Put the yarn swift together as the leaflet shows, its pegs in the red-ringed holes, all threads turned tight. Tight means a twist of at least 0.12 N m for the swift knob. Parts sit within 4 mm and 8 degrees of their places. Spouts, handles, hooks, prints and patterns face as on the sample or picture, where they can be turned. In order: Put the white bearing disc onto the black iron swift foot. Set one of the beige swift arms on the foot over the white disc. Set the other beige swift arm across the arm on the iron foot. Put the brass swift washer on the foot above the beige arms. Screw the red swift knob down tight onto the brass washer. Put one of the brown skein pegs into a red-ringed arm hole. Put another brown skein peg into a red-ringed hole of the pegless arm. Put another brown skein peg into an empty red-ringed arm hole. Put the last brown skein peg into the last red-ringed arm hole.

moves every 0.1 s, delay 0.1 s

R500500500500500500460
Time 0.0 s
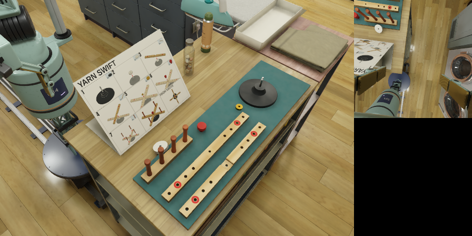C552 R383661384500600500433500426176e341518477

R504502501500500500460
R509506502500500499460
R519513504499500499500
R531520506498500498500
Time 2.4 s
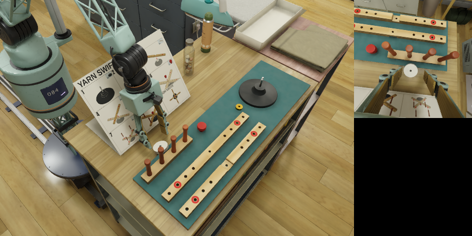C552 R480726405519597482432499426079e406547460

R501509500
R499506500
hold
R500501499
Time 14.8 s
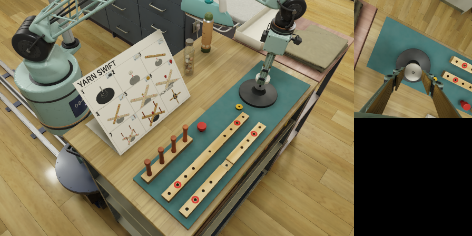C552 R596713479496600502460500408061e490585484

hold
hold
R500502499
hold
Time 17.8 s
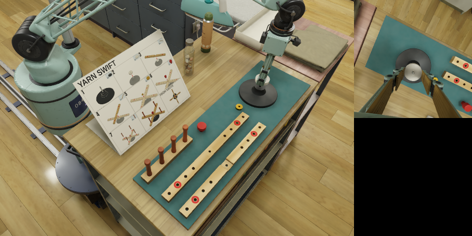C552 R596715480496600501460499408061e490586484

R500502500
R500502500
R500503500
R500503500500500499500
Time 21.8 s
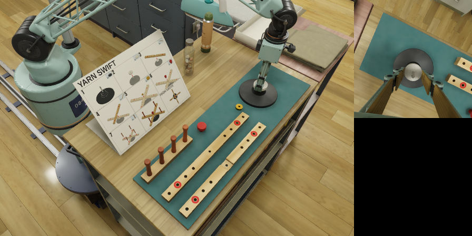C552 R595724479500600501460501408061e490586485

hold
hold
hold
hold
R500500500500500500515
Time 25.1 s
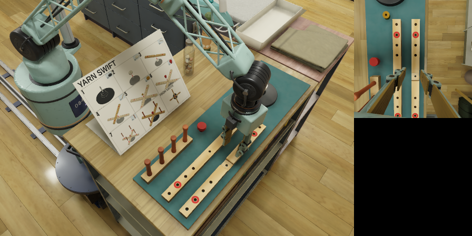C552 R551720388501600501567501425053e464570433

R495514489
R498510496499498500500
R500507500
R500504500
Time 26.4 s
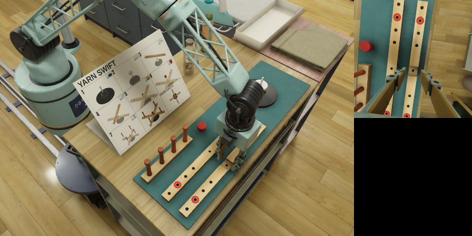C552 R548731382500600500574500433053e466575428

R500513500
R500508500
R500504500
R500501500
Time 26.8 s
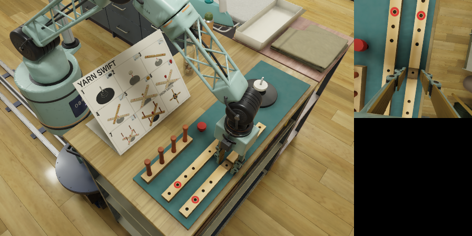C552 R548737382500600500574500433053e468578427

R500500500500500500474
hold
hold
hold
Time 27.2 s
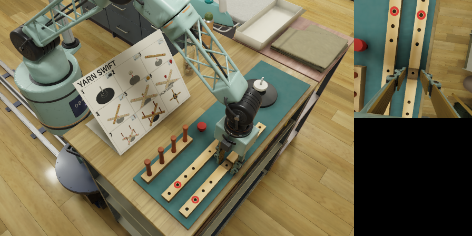C552 R548737382500600500574500433049e468579427

hold
hold
hold
hold
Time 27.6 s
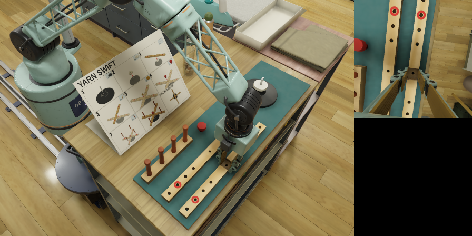C552 R548737382500600500574500433035e468579427

R500493500
R501486502
R505477511500501500500
R511473523500503500500
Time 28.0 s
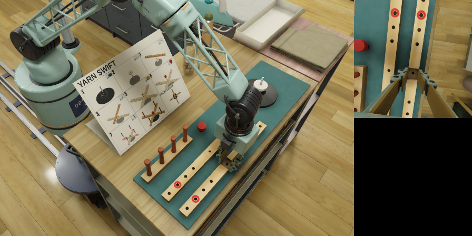C552 R548734382500600500574500433035e467577428

R517476536500505501500
R522483544500506501500
R524488548500506500500
R524487548501506500500
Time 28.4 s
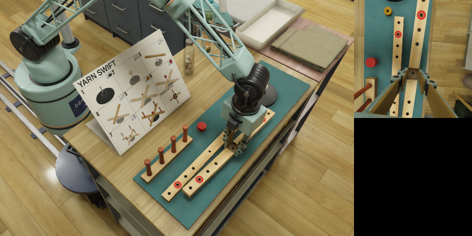C552 R555725396500600499569500428035e468572438

R523486548501506500500
R523488547501506500500
R523487547501506499500
R523487548501506499500
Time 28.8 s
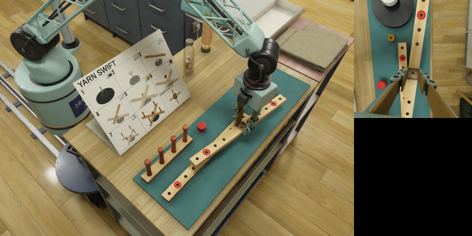C552 R566719417499600499561500421035e473571451

R523487548501506499500
R524487548501506500500
R523487547502505500500
R524488547501506499500
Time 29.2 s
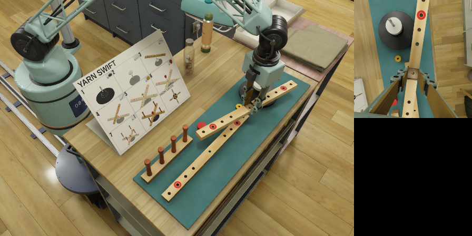C552 R576714438499600499553499415035e476571463

R523487547501506499500
R523487548501506499500
R523488547501506499500
R523489546501506499500
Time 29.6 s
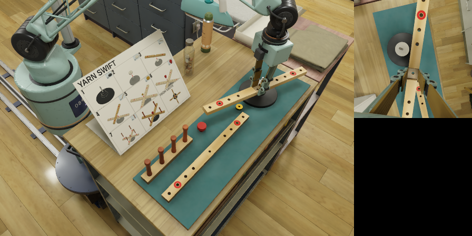C552 R586708459499600499545500411035e481574474

R520491540501505499500
R516494532501504499500
R510502520
R505509510502501499500
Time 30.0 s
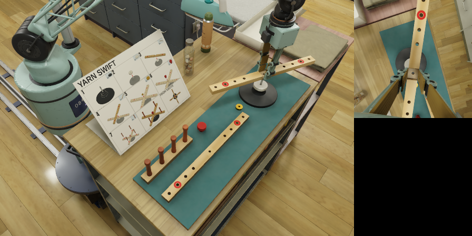C552 R595704476499600499537499407035e485579484

R501511502
R500508500501501500500
R500504500
R500502500
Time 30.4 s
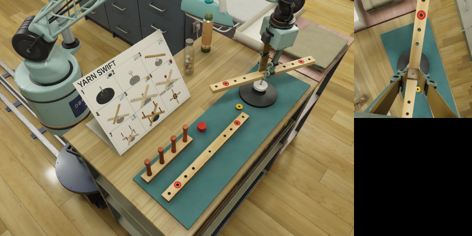C552 R596708479500600500536501407035e487581485

hold
R500500500
hold
hold
R500501500
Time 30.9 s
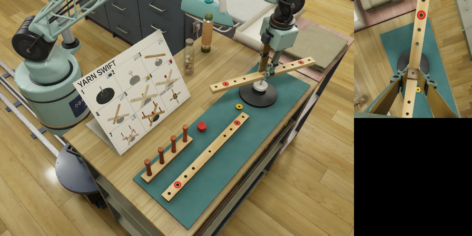C552 R596709479499600500536500407035e487581485

R500502499
R500504499
R500505500
R500505500
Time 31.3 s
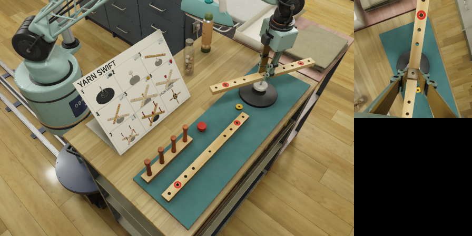C552 R596710479499600500536500407035e487581485

R499505500
R499504500
R500505500
R500505500
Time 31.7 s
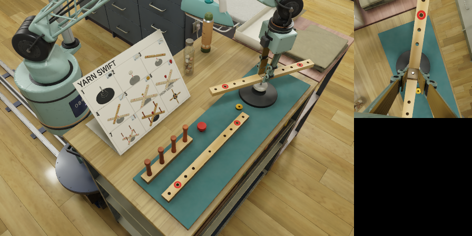C552 R596712479499600500536500407035e488582485

R500505500
R500504500
R500504500
R500505500
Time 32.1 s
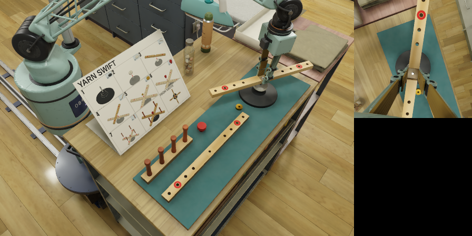C552 R596715479499600500536500407035e488583485

R500505500
R500504500
R500504500
R500504500
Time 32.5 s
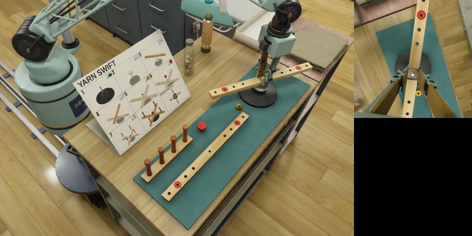C552 R596717479499600500536500407035e489584485

R500505500
R500505500
R500505500
R500505500
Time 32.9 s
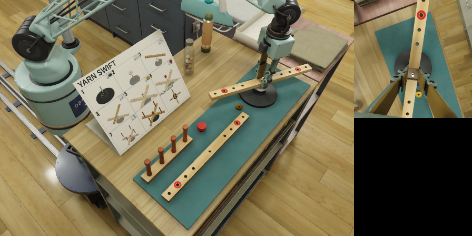C552 R596720479499600500536500407035e490585485

R500505500
R500504500
R500504500
R500503500
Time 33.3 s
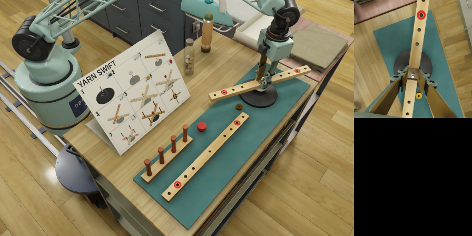C552 R596722479500600500536500407035e490586485

hold
hold
R500500500
R500500500500500500500
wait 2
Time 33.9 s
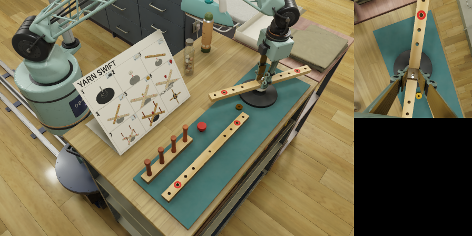C552 R596722479500600500536500407035e490586485

hold
hold
R500500500500500500514
hold
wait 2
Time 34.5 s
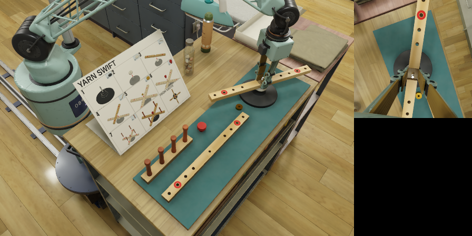C552 R596722479500600500536500407040e490586485

hold
hold
R500497500
R500492500
R497483496500500500503
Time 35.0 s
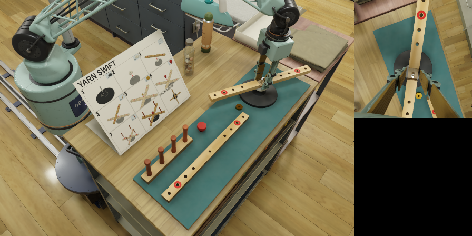C552 R596721479500600500536500407050e490586485

R492474490500499500500
R485476480500496500500
R476489468500494500500
R471501460500493501500
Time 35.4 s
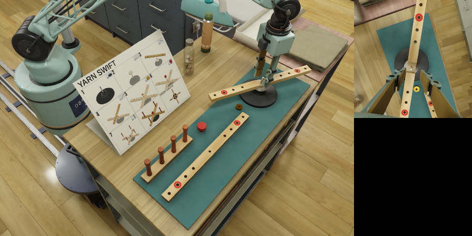C552 R593712474500600500538500408052e485579482

R468503457501493501500
R469501459500493501500
R469502459500493501500
R469503459499493501500
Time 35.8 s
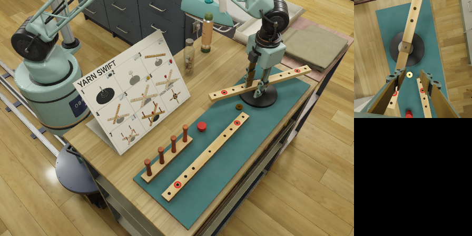C552 R580713457501600501548500412053e477570472

R469503458499494501500
R470502459499494501500
R469502459499493501500
R469503459499493501500
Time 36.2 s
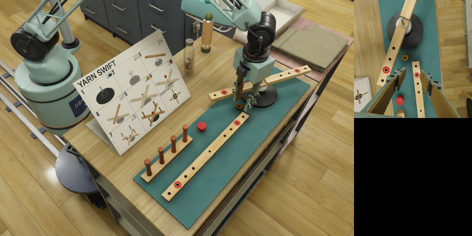C552 R566714439501600501557500418053e470564463

R469502459499493501500
R469503459499493502500
R469503459499493502500
R471505460499493501500
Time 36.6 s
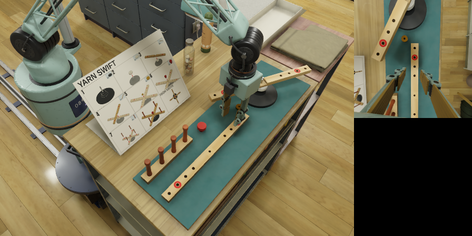C552 R552715421501600501565500424053e463560453

R472510462499494501500
R478516470499495501500
R487521483499496501500
R495520494
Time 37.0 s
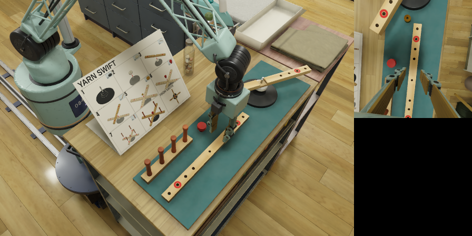C552 R540719405501600501572500431053e458559443

R499515499498499501500
R500508500
R500505500
R500503500500500500500
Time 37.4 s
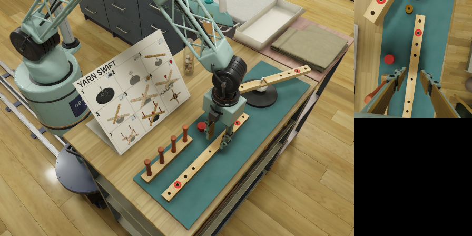C552 R539726403500600500574500433053e460562441

hold
hold
R501504500
R501510500
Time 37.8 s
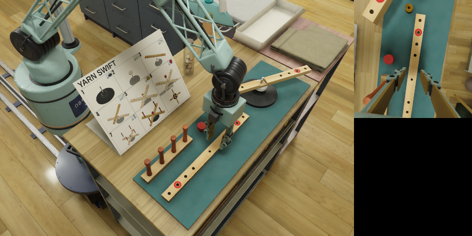C552 R539727403500600500574500433053e460563441

R500516500
R500519500
R500518500
R500514500
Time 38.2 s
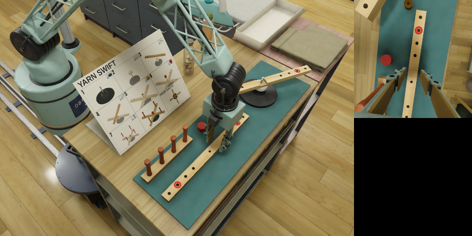C552 R539733403499600500574500433053e463566440

R500508500
R499503500
R500502501
hold
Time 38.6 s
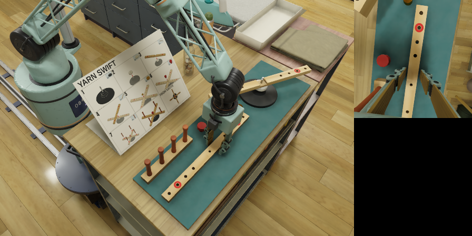C552 R539737403500600500574500433053e465568439

R500500500
R500499500500500500475
R500499500
hold
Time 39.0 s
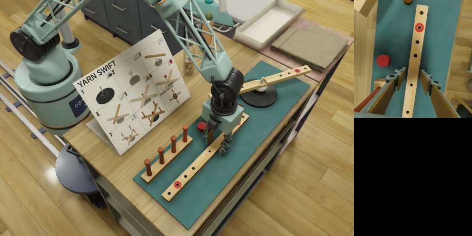C552 R539737403500600500574500433053e465568439

hold
hold
hold
hold
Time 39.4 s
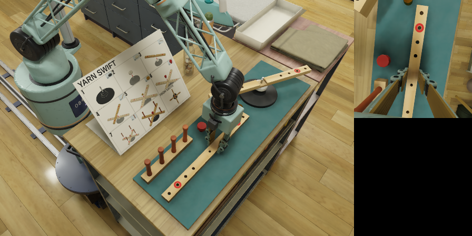C552 R539737403500600500574500433035e465568439

hold
R500500500500500500490
hold
hold
hold
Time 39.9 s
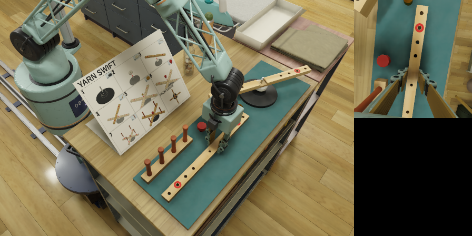C552 R539737403500600500574500433035e465568439

hold
R500494500
R500487500
R500473500
R501462501500499500500
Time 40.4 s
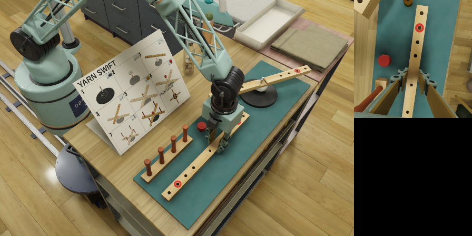C552 R539735403500600500574500433035e464566439

R504454506500498500500
R508453513500495501500
R515461525500491501500
R522472534500488501500
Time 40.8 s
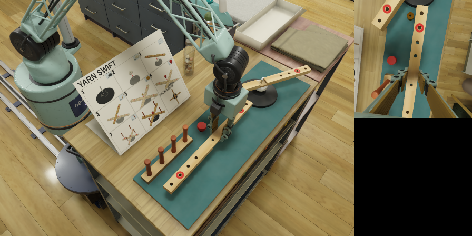C552 R541716406501600500577499436035e457557445

R526484540500486501500
R528492543500485501500
R528497544501484500500
R528497545501484499500
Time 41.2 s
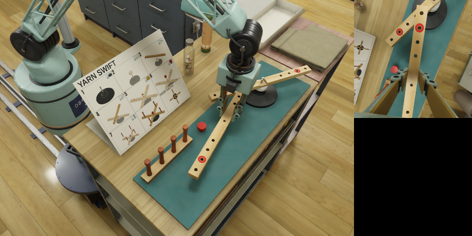C552 R551708422499600499588500453035e460557455

R528496544501484499500
R527496545501484499500
R528497544501485499500
R528496544501485499500
